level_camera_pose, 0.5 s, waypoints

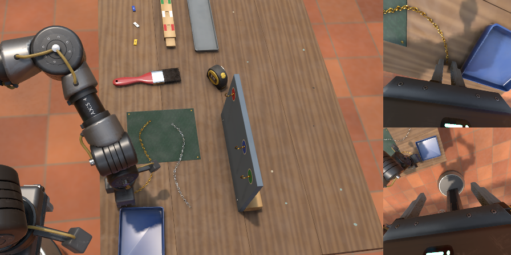R -177 609 106, 0 100 0, 4 0 -100, 110. L -91 1026 321, 1 100 0, 20 0 -98, 18. Base. Camera 1863, 8 88 47, 100 -9 0
R456652277500600500504500400110 L477756330501600500520500402018 B500500500

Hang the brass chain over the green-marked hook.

L478758331
